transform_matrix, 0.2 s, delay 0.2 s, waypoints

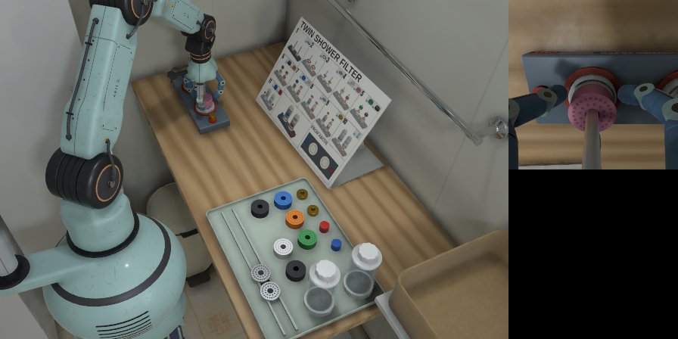R 378 -351 917, 0 0 -100, 92 -39 0, 58, tips 0 -38 146, 32 18 146, -32 18 146. Base. Camera -811 -107 1950, 63 -22 -75, -32 -95 1
matrix: 0.394 0.919 0.000 0.378 0.919 -0.394 0.000 -0.351 0.000 -0.001 -1.000 0.917; gripper: 0.058; thumb: 0.000 -0.038 0.146; index: 0.032 0.018 0.146; middle: -0.032 0.018 0.146
base: 0.000 0.000 0.000

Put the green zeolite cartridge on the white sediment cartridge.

matrix: 0.394 0.919 -0.001 0.378 0.919 -0.394 0.000 -0.351 0.000 -0.001 -1.000 0.944; gripper: 0.060; index: 0.033 0.019 0.146; middle: -0.034 0.019 0.146
base: 0.001 0.000 0.000
